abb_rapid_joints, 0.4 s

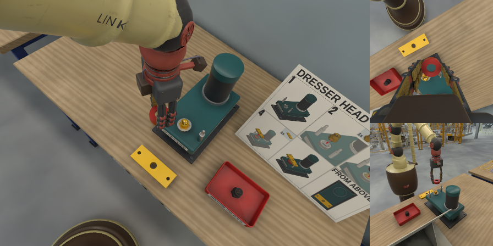R joints -21 15 25 89 1 50 -147, 576 216 1041, 0 1 -100, 21 98 1, 54. Torso joints 262. Camera 424 10 1514, 36 27 -89, 79 -60 13
MoveAbsJ [-21.2,15.2,25.1,89.3,0.6,49.7,-147.1], vmax, fine, tool0;
g_MoveTo 53.8;
Set_torso [261.5];

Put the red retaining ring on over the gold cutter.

MoveAbsJ [-16.2,21.0,23.2,82.5,0.1,52.7,-162.8], vmax, fine, tool0;
g_MoveTo 44.2;
